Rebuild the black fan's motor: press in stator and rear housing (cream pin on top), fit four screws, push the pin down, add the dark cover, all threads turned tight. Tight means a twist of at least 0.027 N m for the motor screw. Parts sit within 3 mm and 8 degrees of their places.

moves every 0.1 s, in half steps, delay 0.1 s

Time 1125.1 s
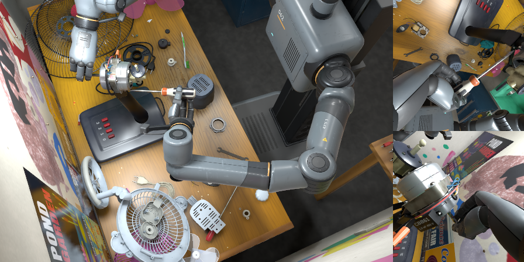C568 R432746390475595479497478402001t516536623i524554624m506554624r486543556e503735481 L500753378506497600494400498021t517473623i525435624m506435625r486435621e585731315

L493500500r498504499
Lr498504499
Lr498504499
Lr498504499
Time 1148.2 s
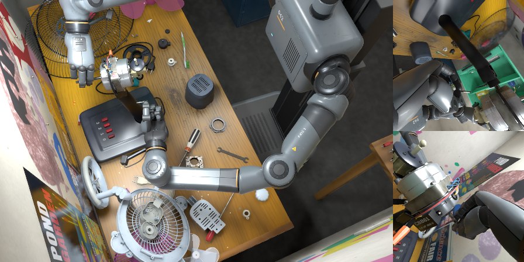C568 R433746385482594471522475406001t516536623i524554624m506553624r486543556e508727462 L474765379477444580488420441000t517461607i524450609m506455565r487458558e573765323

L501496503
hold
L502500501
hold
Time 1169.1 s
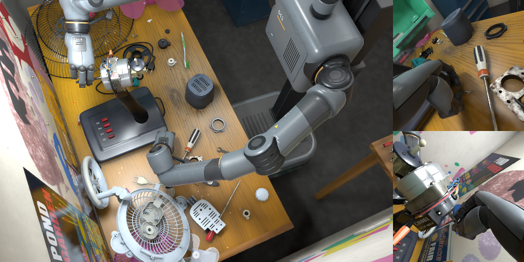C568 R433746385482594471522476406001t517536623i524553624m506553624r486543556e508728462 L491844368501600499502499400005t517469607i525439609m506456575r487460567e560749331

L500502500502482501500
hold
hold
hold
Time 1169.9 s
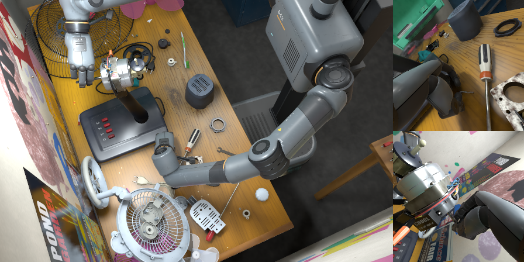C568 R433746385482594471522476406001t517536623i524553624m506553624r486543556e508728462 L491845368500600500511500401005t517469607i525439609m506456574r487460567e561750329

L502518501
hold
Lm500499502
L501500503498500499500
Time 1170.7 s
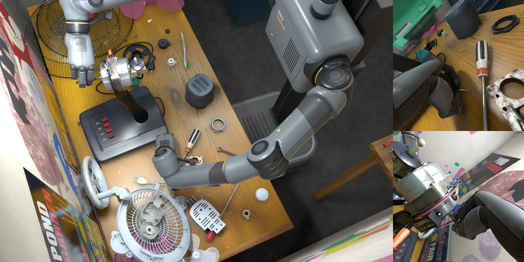C568 R433746385482594471522476406001t517536623i524553624m506553624r486543556e508728462 L491848367500600500511500401005t517469607i525439608m506456575r487460567e561751330

L501504503t501500501m500499500
Lt501498500i500502500m500500498r500500499
L501504503t501497499i500503499m500500497r500500497
Lt500497499m500500497
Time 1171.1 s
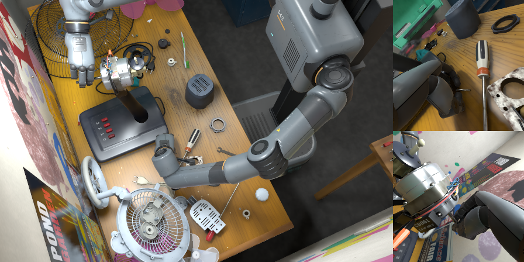C568 R433746385482594471522476406001t517536623i524553624m506554624r486543556e508728462 L491848367500600500511500401004t518468607i525440608m506456574r487460566e561751330

Lm500500497r500500497
Lt500498500i500501500m500500497r500500497
R501498498 Li500501500m500500497r500500497
Li500502500m500500497r500500497
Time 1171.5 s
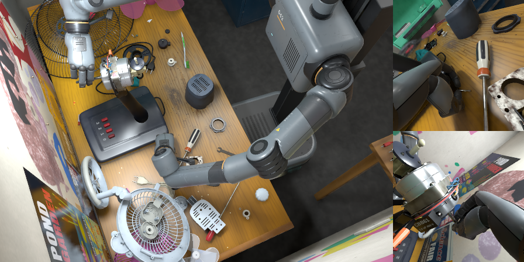C568 R433746385482594471522475406001t517536623i524553624m506553624r486543556e508727462 L491848368500600500511500401000t518465606i525442607m506456570r487460562e561751330

Lt500499500m500500497
Lm500500497r500499498
L501500498t500498500i500501500
L501496498r500499499
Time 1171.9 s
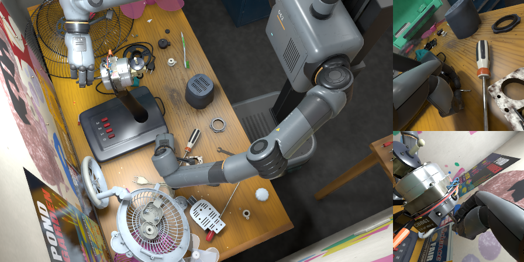C568 R433746385482594471522475406001t517536623i524553624m506553624r486543556e508727461 L491848368501600499511499401000t518464606i525444607m506456566r487459559e561751330

L501492498r500499499
R503498499 L500488500i500501501r500499500
L500484500m500500501
L501480498t500497502i500502502m500500509r500502508
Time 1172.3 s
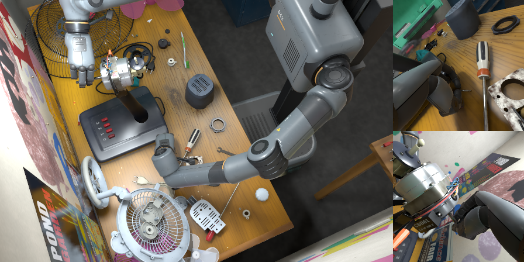C568 R433746385482594471522476406001t517536623i524553624m506553624r486543556e508728462 L491847367501600499511499401000t518463606i525444608m506456566r487458558e561750330

L503474495t499497502i499504501
R502498501 L502468492t499497501r500501506
L502462492t499500500i500501500
L503474495t501497498i500503498m500500499r500500499
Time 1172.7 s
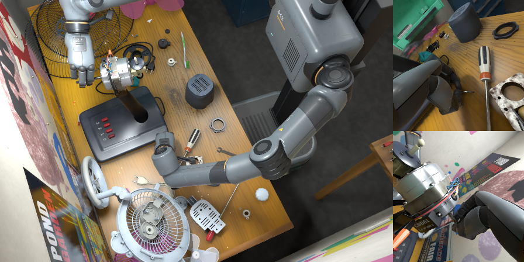C568 R433746385482594471522475406001t517536623i524553624m506553624r486543556e508728462 L491841366500600499511499401000t517460608i524448609m506456574r487460566e563745328

Lt501496498i500504498m500500497r500500497
L500500500i500504498
Lt500498499i500502499m500500497r500500497
Lm500500497r500500497
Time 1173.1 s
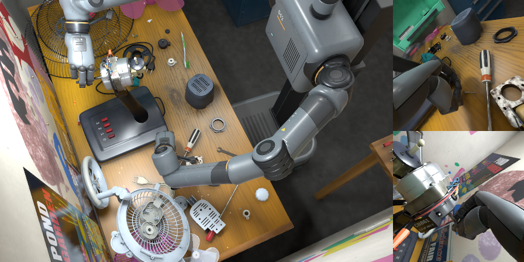C568 R433746385482594471522475406001t517536623i524553624m506553624r486543556e508728462 L491839366500600499511499401000t517459607i524449609m506456572r487460564e563745327

R502498501500500500500 Lr500499498
L501506503t501501500i500499500m500500499r500499500
L500514504t501505500i501494500m500500503r500500503
L499518506t501508500i501491500m500500505r500501505
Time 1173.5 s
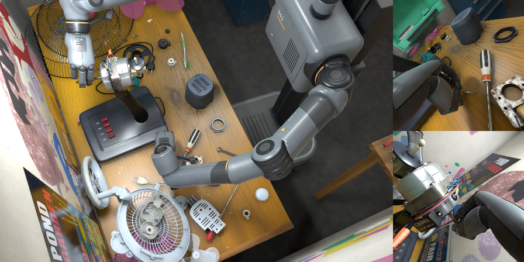C568 R433746385482594471523475406001t517536623i524553624m506553624r486543556e508728462 L491840366501600500511499401000t517460607i524448609m506456569r487459562e562746328

L499520506t500507500m500500505
L499520506
L500518504
L500510504i500499500
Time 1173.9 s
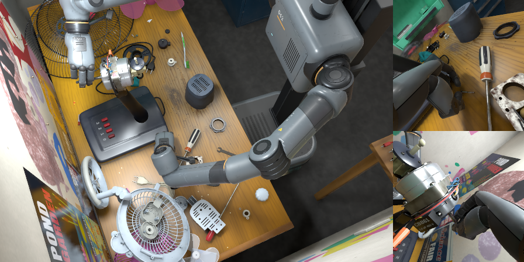C568 R433746385482594471523475406001t517536623i524553624m506553624r486543556e508728462 L491844367501600500511499401004t517468607i525439609m506456575r487460566e561749329

hold
L502500501
hold
hold
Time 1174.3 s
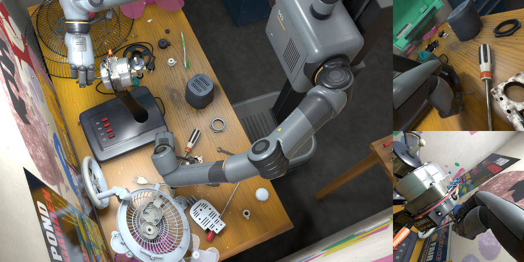C568 R433746385482594471523475406001t517536623i524553624m506553624r486543556e508728462 L491845368501600500511499401005t517468607i525439609m506456575r487460566e561749329

L500504500501500498500
L500512500
L502514501
L502514501
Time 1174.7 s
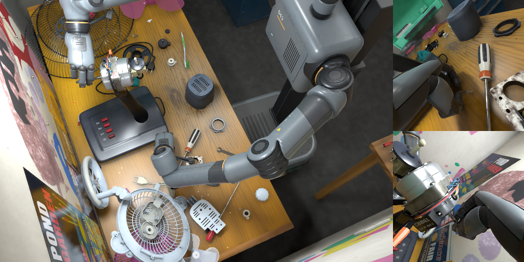C568 R433746385482594471523475406001t517536623i524553624m506553624r486543556e508728462 L491846368501600500511500401004t517468607i525439609m506456574r487460566e561751330

hold
hold
Lt500500501
hold
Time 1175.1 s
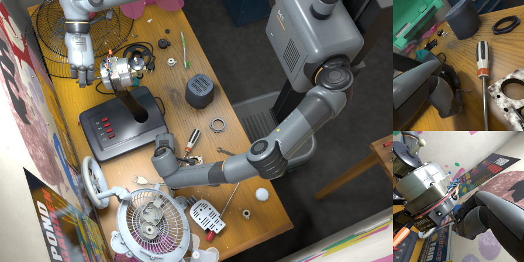C568 R433746385482594471523475406001t517536623i524553624m506553624r486543556e508728462 L491848367501600500511500401004t517468607i525439609m506456574r487460566e561752330

Lt500498501i500502501
Lt500496500i500505500
Lt500496500
Lt500497500i500505500
Lt500497500i500505500
Lt500497500i500505500
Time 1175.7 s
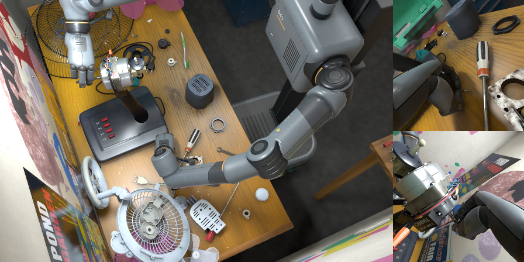C568 R433746385482594471523475406001t517536623i524553624m506553624r486543556e508728462 L491848367501600500511500401000t518464607i525445609m506456574r487460566e561752330

Lt500497500i500504500
Lt500497500
Lt500500499i500501499
Lt501498498i500503497m500500498r500499498
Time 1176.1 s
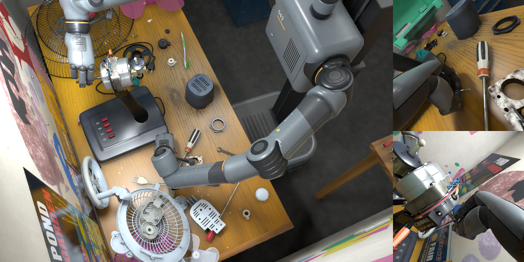C568 R433746385482594471523475406001t517536623i524553624m506553624r486543556e508728462 L491848368501600500511500401000t517462608i524448609m506457574r487460566e561752330

Lm500500497r500500497
Lt501497499i500503499m500500497r500500497
L500500500t500498500i500502500m500500497r500500497
Lt500499500m500500497r500500497
